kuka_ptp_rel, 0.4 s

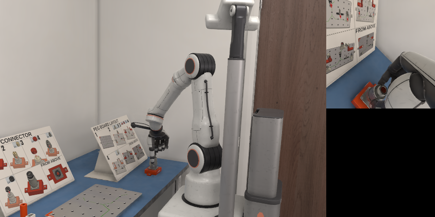R joints 36 3 130 -65 31 79, 427 -351 81, 1 -1 -100, 25 -97 1, 21, tips 22 37 176, 22 96 178, 9 62 105, -14 57 93, -31 55 84. Torso joints 505. Base. Camera -217 1196 614, 36 -92 -15, -93 -36 3

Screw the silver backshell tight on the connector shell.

PTP_REL {A1 -3.17, A2 2.43, A3 -2.92, A4 -1.59, A5 10.76, A6 7.54}
GRIP(4.0)
SET_thumb({thumb_x 0.4, thumb_y 6.6, thumb_z -1.8})
SET_index({index_x 0.8, index_y -7.1, index_z -1.6})
SET_middle({middle_x 0.4, middle_y 0.5, middle_z -1.8})
SET_ring({ring_x 0.0, ring_y 0.4, ring_z -1.2})
SET_little({little_x 0.4, little_y 0.5, little_z -1.5})
